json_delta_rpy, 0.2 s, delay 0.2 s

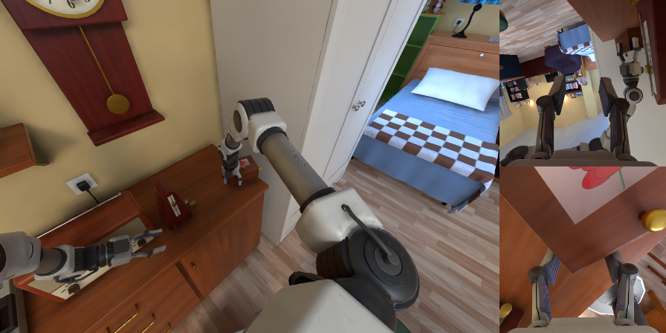R 633 -449 59, 7 -9 -99, -80 -60 0, 58. L 541 -51 146, -19 -89 -42, 91 -32 26, 44. Camera 117 -60 779, 51 -50 -70, -70 -72 0

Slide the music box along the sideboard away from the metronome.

{"right": {"position": {"x": -3.2, "y": 7.9, "z": 37.7}}, "left": {"position": {"x": -0.1, "y": 0.6, "z": 0.1}}}
